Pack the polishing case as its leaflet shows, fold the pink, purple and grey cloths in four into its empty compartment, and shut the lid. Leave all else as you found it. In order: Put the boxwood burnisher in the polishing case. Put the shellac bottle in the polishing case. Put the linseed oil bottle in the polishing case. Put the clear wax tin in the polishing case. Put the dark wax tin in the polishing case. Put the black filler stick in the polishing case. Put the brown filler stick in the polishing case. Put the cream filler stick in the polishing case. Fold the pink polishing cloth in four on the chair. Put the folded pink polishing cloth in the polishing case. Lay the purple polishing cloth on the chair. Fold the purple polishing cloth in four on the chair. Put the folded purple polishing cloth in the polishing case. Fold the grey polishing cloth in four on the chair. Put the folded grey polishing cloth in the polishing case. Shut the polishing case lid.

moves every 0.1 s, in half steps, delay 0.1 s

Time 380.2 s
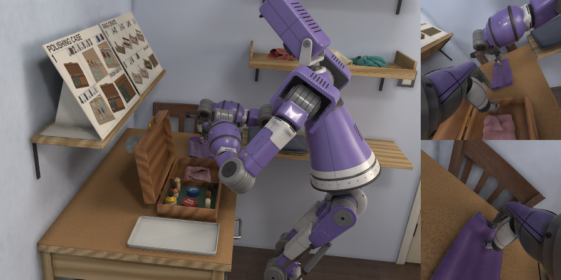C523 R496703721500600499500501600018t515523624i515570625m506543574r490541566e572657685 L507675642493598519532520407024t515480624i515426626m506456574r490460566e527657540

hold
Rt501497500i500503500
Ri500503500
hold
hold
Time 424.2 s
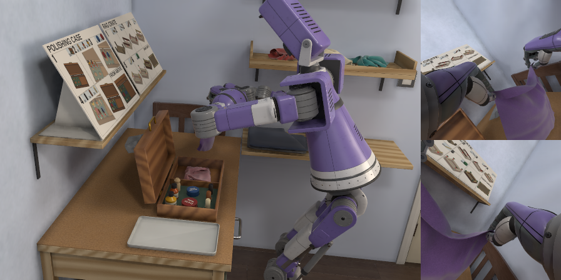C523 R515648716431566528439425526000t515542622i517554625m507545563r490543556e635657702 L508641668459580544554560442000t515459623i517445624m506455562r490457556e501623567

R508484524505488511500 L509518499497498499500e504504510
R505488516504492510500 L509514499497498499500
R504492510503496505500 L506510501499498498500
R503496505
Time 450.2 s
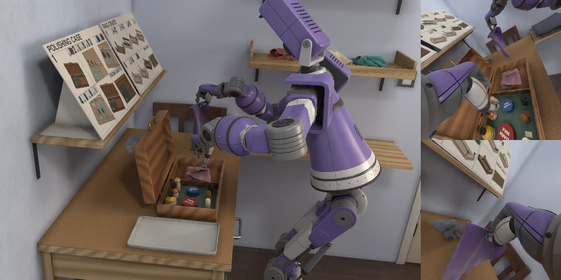C523 R492645690459586532434448554000t515541622i516555624m507545562r490543555e582658695 L498662575492598519536520409024t515481624i515425625m506457574r490460566e554602488

R491464475507478507500 L494488445
R494476483506484506500 L495494458
R496486490503490505500 L497496476500498500500
R500494496501494502500 L497498488
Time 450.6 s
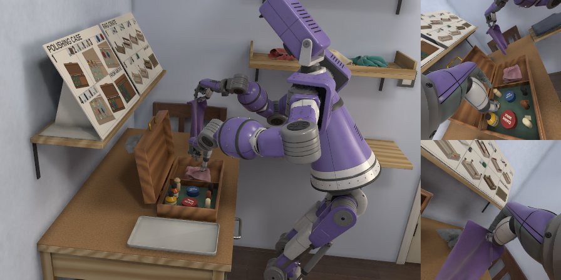C523 R491639685451582530430443543000t515541622i516555624m507545562r490543555e583656697 L497660565492598519537521409024t515481624i515425625m506457574r490460566e561602486

R499498498
L500500500
hold
hold
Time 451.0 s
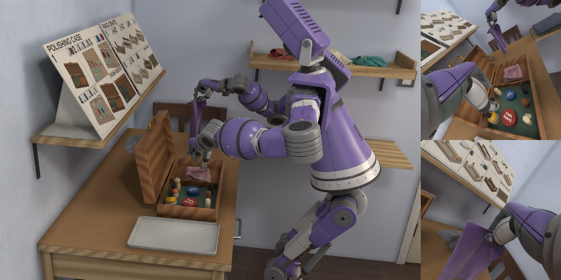C523 R490639685451582530430443542000t516541622i516555624m507545562r490543555e583656697 L497660565492598519537521409024t515481624i515425625m506457574r490460566e562602486

hold
hold
hold
hold
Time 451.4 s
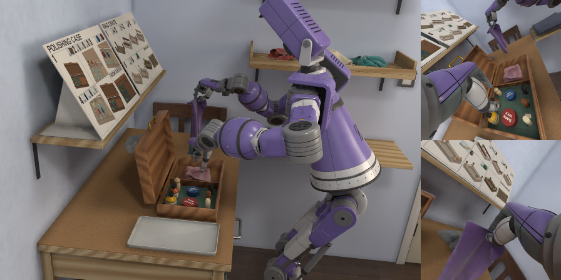C523 R490639685451582530430443542000t516541622i516555624m507545562r490543555e583656697 L497660565492598519537521409024t515481624i515425625m506457574r490460566e562602486

hold
hold
hold
hold
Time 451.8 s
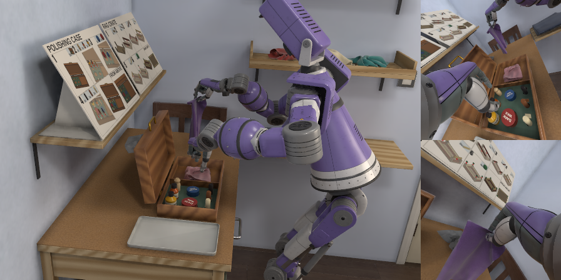C523 R490639685451582530430443542000t516541622i516555624m507545562r490543555e583656697 L497660565492598519537521409024t515481624i515425625m506457574r490460566e562602486

hold
hold
hold
hold
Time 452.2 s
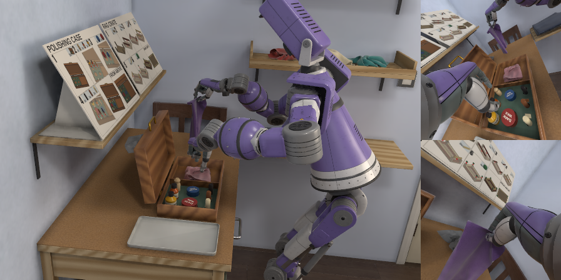C523 R490639685451582530430443542000t516541622i516555624m507545562r490543555e583656697 L497660565492598519537521409024t515481624i515425625m506457574r490460566e562602486

hold
hold
hold
hold
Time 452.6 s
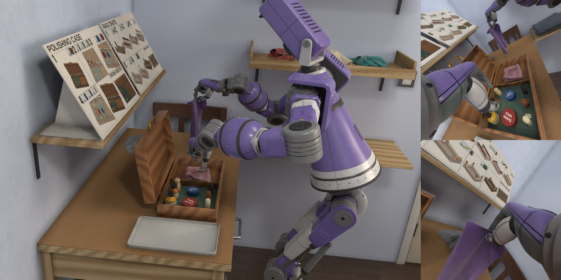C523 R490639685451582530430443542000t516541622i516555624m507545562r490543555e583656697 L497660565492598519537521409024t515481624i515425625m506457574r490460566e562602486

hold
hold
hold
hold
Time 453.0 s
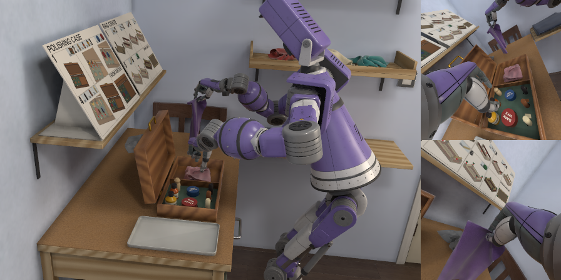C523 R490639685451582530430443542000t516541622i516555624m507545562r490543555e583656697 L497660565492598519537521409024t515481624i515425625m506457574r490460566e562602486

hold
hold
hold
hold
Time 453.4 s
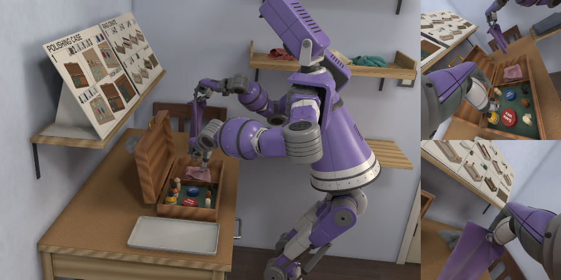C523 R490639685451582530430443542000t516541622i516555624m507545562r490543555e583656697 L497660565492598519537521409024t515481624i515425625m506457574r490460566e562602486

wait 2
R499498491500498500500
R497496480500494500500
R495492461499490498500
R492488446498488497500
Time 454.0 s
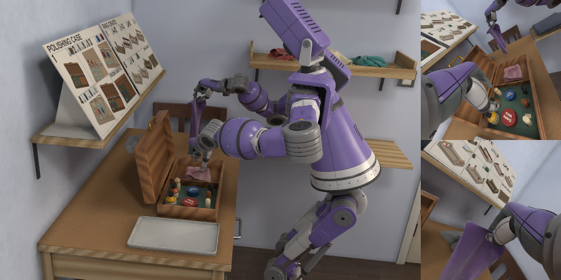C523 R490638681450582528428443539000t516541622i516555624m507545562r490543555e581656696 L497660565492598519537521409024t515481624i515425625m506457574r490460566e562602486

R491486437498486497500
R490486435499484498500e469492481
R491490437498484497500
R490492443498486497500
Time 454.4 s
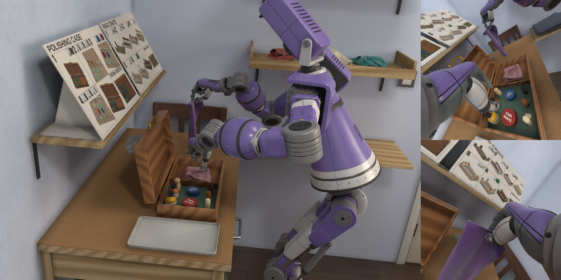C523 R487635667449584521423445532000t516541622i516555624m507545562r490543555e574655691 L497660565492598519537521409024t515481624i515425625m506457574r490460566e562602486

R489496441498486497500
R487498445500486496500
R487500445499486494500
R489500448499486494500e476490480
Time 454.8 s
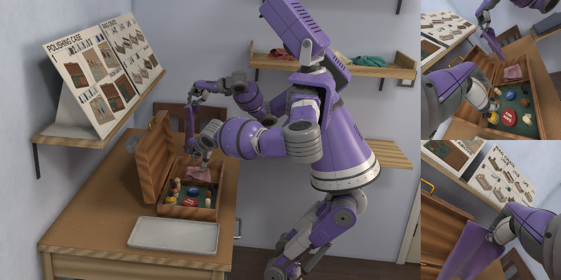C523 R484635654451586515418448524000t516540622i516555624m507545562r490543555e568654685 L497660565492598519537521409024t515481624i515425625m506457574r490460566e561602486

R489500448500486496500e474482493
R488500446498488497500e472476496
R488500446497488495500e474480488
R486500447499488494500
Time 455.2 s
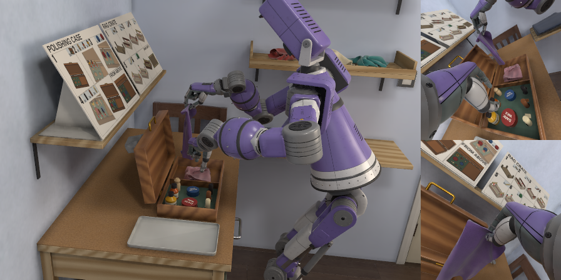C523 R482635642453588510414452516000t516540622i516555624m507545562r490543555e562650683 L497660565492598519537521409024t515481624i515425625m506457574r490460566e562602486

R488502446500486496500
R490506450498486497500
R491510463498492497500
R494514475500498496500
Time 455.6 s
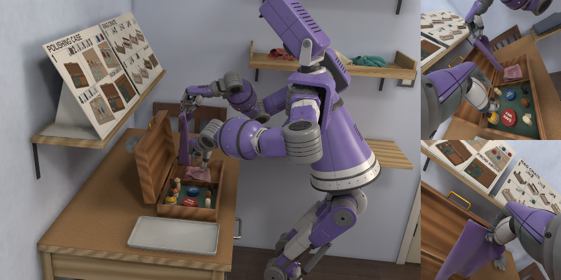C523 R479637632455589505411455509000t516540622i516555624m507545562r490543555e558649677 L497660565492598519537521409024t515481624i515425625m506457574r490460566e561602486

R497518483500500496500
R498522485500500496500
R497522488500500496500
R497518488
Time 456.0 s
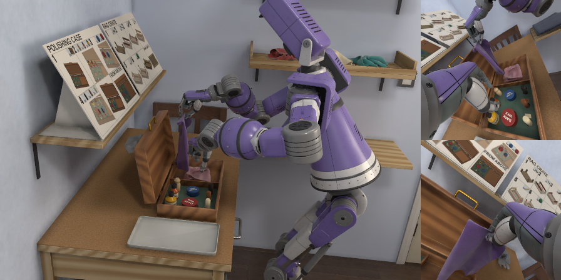C523 R478641628458591505410458509000t516540622i516555624m507545562r490543555e558650674 L497660565492598519537521409024t515481624i515425625m506457574r490460566e561602486

R498514489499500498500
R499510494
hold
hold
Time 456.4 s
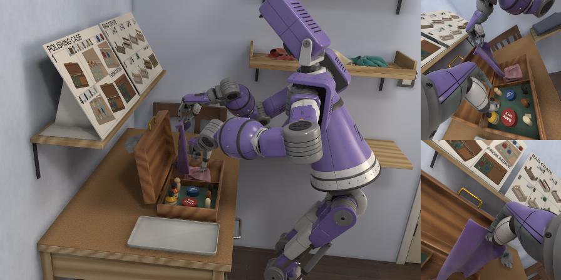C523 R478643627459591505409459510000t516540622i516555624m507545562r490543555e558651673 L497660565492598519537521409024t515481624i515425625m506457574r490460566e562602486

R500500500
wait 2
R498500501499502498500
R496498500499506498500
R490496499500510500500
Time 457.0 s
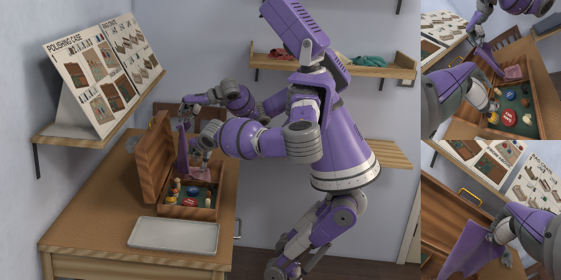C523 R478643627460591504409459511000t516540622i516555624m507545562r490543555e558651672 L497660565492598519537521409024t515481624i515425625m506457574r490460566e562602486

R487496499502514499500
R486496500502516499500
R487496501501518502500e484486482
R490500499501518502500e485484488
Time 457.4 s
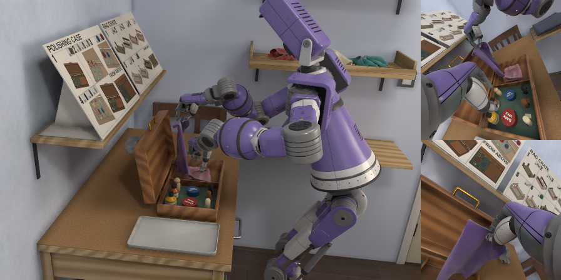C523 R475642627461591509411460520000t516540622i516555624m507545562r490543555e555649668 L497660565492598519537521409024t515481624i515425625m506457574r490460566e562602486

R493504500500514500500e487486494
R493508500500508500500e492490503
R496514500e498494508
R498518501e504500510
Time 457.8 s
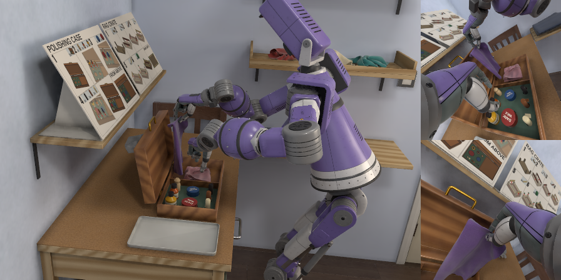C523 R473644627461591513413459528000t516540622i516555624m507545562r490543555e553647668 L497660565492598519537521409024t515481624i515425625m506457574r490460566e562602486

R503522501
R506524499499498498500
R511522498
R523522500500496496500
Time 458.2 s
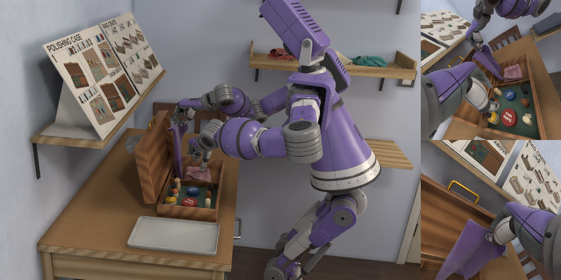C523 R474648627462592512413460528000t516540622i516555624m507545562r490543555e555649669 L497660565492598519537521409024t515481624i515425625m506457574r490460566e561602486

R532520499497494492500
R538522497496494490500
R538522497499494491500
R538522497499494491500
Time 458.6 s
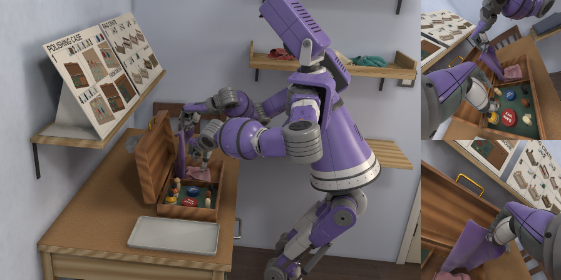C523 R481653626466594509410465525000t516540622i516555624m507545562r490543555e559653671 L497660565492598519537521409024t515481624i515425625m506457574r490460566e561602486

R538522497496494490500
R538522497496494490500
R538520497499492491500e516510514
R537522498499492491500e514508515
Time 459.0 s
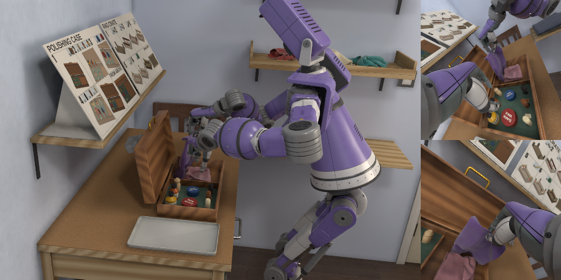C523 R490658625472596506407471521000t516540623i516555624m507545562r490543555e563656674 L497660565492598519537521409024t515481624i515425625m506457574r490460566e561602486

R537522498499494491500
R538522497499494491500
R540522496499494491500
R537520496499494491500
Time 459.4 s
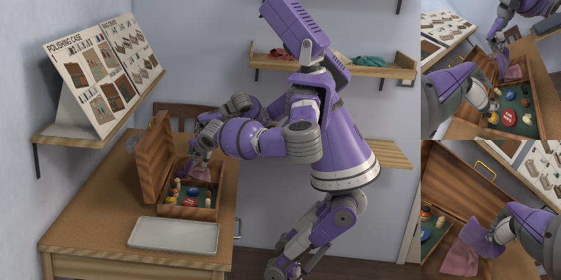C523 R499663625477597504404477516000t516540623i516555624m507545562r490543555e568659676 L497660565492598519537521409024t515481624i515425625m506457574r490460566e562602486

R538522497498494489500
R537522498499494491500
R534520498499494491500
R525514499
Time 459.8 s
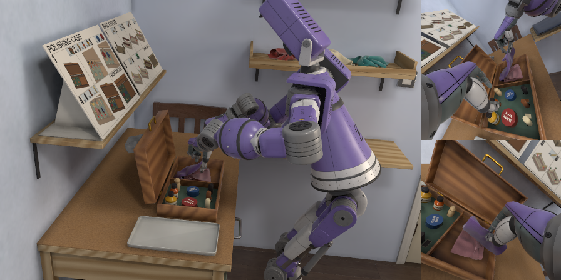C523 R507668624484599502402483512000t516540623i516555624m507545562r490543555e572662677 L497660565492598519537521409024t515481624i515425625m506457574r490460566e562602486

R515510498500498496500
R508504497
hold
R500500500
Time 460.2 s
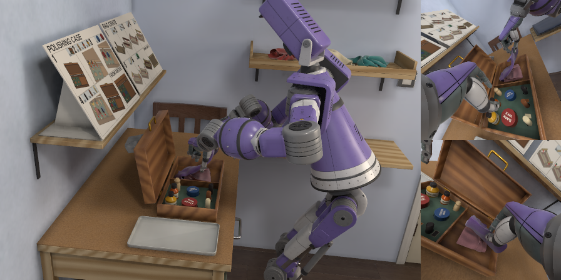C523 R510670623486599502402486511000t516540623i516555624m507545562r490543555e574663677 L497660565492598519537521409024t515481624i515425625m506457574r490460566e562602486

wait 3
R503502501
R507504500
R513506499501498497500
R518508498500498496500
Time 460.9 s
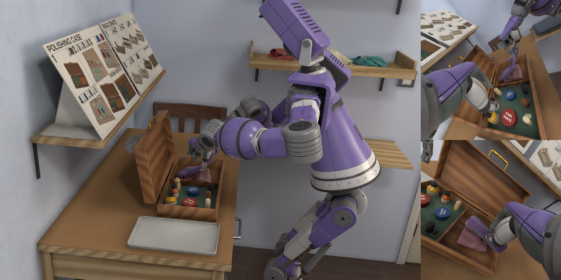C523 R511670623487599502401486510000t516540623i516555624m507545562r490543555e575663678 L497660565492598519537521409024t515481624i515425625m506457574r490460566e562602486

R521510499499500494500e508502505
R522510498499502494500
R522510498500500496500
R522510498500500496500
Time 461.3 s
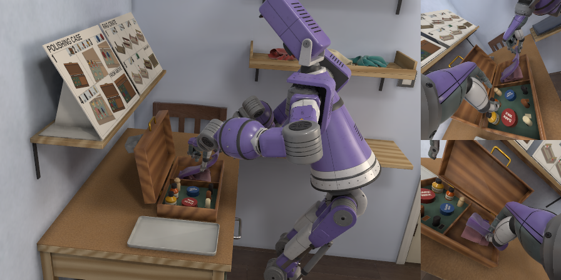C523 R516672623491600501401490510000t516540623i516555624m507545562r490543555e577664678 L497660565492598519537521409024t515481624i515425625m506457574r490460566e562602486

R521510499501500494500
R518510498501500494500
R515508498500500496500
R509504499
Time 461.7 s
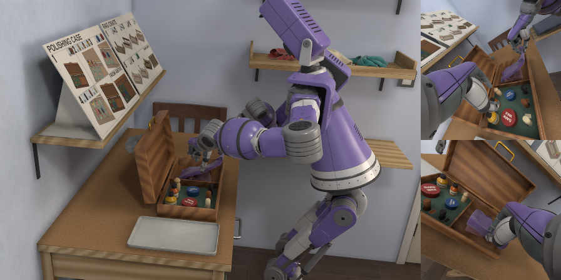C523 R520674622494600501401494510000t516540623i516555624m507545562r490543555e579665678 L497660565492598519537521409024t515481624i515425625m506457574r490460566e561602486

hold
hold
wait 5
R498502501
R494504501
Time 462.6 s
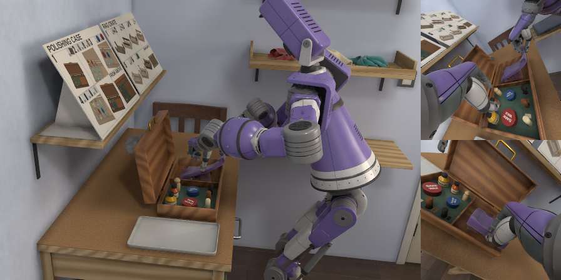C523 R521675622495600501401494510000t516540623i516555624m507545562r490543555e579666678 L497660565492598519537521409024t515481624i515425625m506457574r490460566e562602486

R488508500
R482510502
R479512501499500503500
R478512502
